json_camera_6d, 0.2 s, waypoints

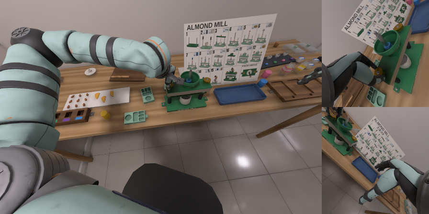R 394 -29 263, 6 55 83, -11 -83 55, 81, tips 13 -10 103, 20 88 104, 5 89 105. L 36 -95 450, 6 54 84, -36 80 -48, 13, tips 17 -21 104, 12 -56 105, 6 -38 53. Base. Head 17 46. Camera 469, -6 -55 -84
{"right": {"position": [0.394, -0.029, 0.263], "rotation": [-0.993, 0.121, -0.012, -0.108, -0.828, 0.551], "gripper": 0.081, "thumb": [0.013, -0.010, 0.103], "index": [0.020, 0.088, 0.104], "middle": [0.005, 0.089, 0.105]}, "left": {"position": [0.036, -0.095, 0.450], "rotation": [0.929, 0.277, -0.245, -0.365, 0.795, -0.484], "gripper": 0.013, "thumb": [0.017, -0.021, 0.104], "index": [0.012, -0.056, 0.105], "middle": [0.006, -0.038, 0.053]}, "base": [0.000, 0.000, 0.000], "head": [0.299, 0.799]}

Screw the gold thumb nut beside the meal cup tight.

{"right": {"position": [0.395, -0.029, 0.263], "rotation": [-0.993, 0.121, -0.012, -0.108, -0.828, 0.551], "gripper": 0.081, "thumb": [0.013, -0.010, 0.104], "index": [0.020, 0.088, 0.104], "middle": [0.005, 0.089, 0.105]}, "left": {"position": [0.037, -0.095, 0.449], "rotation": [0.874, 0.378, -0.306, -0.483, 0.752, -0.449], "gripper": 0.000, "thumb": [0.011, -0.052, 0.091], "index": [0.018, -0.025, 0.090], "middle": [0.006, -0.038, 0.053]}, "base": [0.000, 0.000, 0.000], "head": [0.299, 0.799]}
